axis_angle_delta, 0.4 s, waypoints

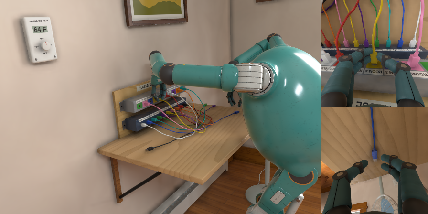R 342 -339 66, -2 -12 -99, 94 -34 2, 29, tips 0 -24 146, 12 23 147, -12 23 146. L 630 56 177, 10 -11 -99, 10 99 -10, 8, tips 0 12 145, 12 -12 146, -12 -14 147. Base. Camera -297 1232 553, 59 -76 -27, -80 -60 -9

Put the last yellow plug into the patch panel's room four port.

right position: 0.1 0.0 0.0; gripper: 3.0; thumb: 0.0 -0.1 0.0; index: 0.0 0.0 0.0; middle: 0.0 0.0 0.0
left position: 1.2 0.0 0.0; rotation: -0.01 -0.97 0.23 0.3; gripper: 0.0; thumb: 0.0 -1.7 -0.8; index: 0.0 1.2 -0.5; middle: 0.0 1.4 -0.6
base: 0.0 0.0 0.0
